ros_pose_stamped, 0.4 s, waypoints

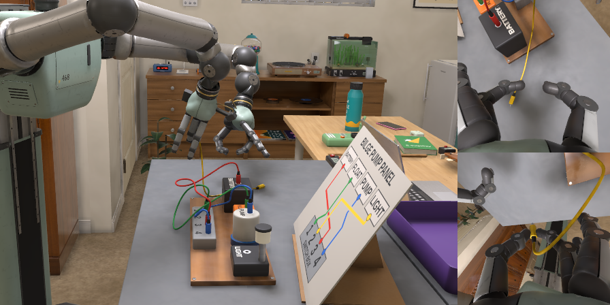R 458 56 177, -36 30 -88, -1 -95 -32, 6, tips 0 -13 144, 23 78 145, 0 10 146, -23 78 145. L 547 145 109, -2 -59 -81, -96 23 -15, 27, tips 0 23 129, 23 -102 129, 0 -21 130, -23 -102 130. Base. Camera 953 -1317 551, -26 92 -28, 96 28 3
right_pose: {position: {x: 0.4584, y: 0.0560, z: 0.1773}, orientation: {x: -0.970, y: -0.024, z: 0.180, w: 0.161}}
right_gripper: {position: 0.0055}
right_thumb: {thumb_x: 0.0000, thumb_y: -0.0131, thumb_z: 0.1438}
right_index: {index_x: 0.0230, index_y: 0.0777, index_z: 0.1449}
right_middle: {middle_x: 0.0000, middle_y: 0.0101, middle_z: 0.1460}
right_ring: {ring_x: -0.0230, ring_y: 0.0777, ring_z: 0.1451}
left_pose: {position: {x: 0.5474, y: 0.1453, z: 0.1094}, orientation: {x: 0.571, y: -0.761, z: 0.241, w: 0.193}}
left_gripper: {position: 0.0265}
left_thumb: {thumb_x: 0.0000, thumb_y: 0.0231, thumb_z: 0.1290}
left_index: {index_x: 0.0230, index_y: -0.1022, index_z: 0.1292}
left_middle: {middle_x: 0.0000, middle_y: -0.0211, middle_z: 0.1302}
left_ring: {ring_x: -0.0230, ring_y: -0.1018, ring_z: 0.1300}
base: {forward: 0.0000, left: 0.0000, turn_left: 0.000}

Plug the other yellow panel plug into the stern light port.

right_pose: {position: {x: 0.4583, y: 0.0562, z: 0.1774}, orientation: {x: -0.970, y: -0.024, z: 0.180, w: 0.161}}
right_gripper: {position: 0.0000}
right_thumb: {thumb_x: 0.0000, thumb_y: 0.0163, thumb_z: 0.1259}
right_index: {index_x: 0.0230, index_y: 0.0776, index_z: 0.1449}
right_middle: {middle_x: 0.0000, middle_y: -0.0322, middle_z: 0.1136}
right_ring: {ring_x: -0.0230, ring_y: 0.0776, ring_z: 0.1445}
left_pose: {position: {x: 0.6102, y: 0.1739, z: 0.0726}, orientation: {x: 0.534, y: -0.839, z: 0.106, w: 0.032}}
left_gripper: {position: 0.0268}
left_thumb: {thumb_x: 0.0000, thumb_y: 0.0226, thumb_z: 0.1284}
left_index: {index_x: 0.0230, index_y: -0.1015, index_z: 0.1298}
left_middle: {middle_x: 0.0000, middle_y: -0.0214, middle_z: 0.1303}
left_ring: {ring_x: -0.0230, ring_y: -0.1025, ring_z: 0.1294}
base: {forward: 0.0001, left: 0.0000, turn_left: 0.000}
